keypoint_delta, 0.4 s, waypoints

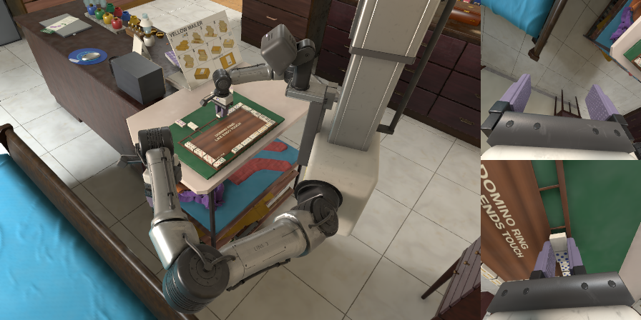R -54 961 1244, 0 100 0, -76 0 65, 23. L -179 707 565, 0 100 0, 32 0 95, 94. Base. Camera 1010, 2 72 70, 100 -3 0

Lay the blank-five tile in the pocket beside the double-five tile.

R502504502496500503504500497 L500500500499500500499500500 B500500500
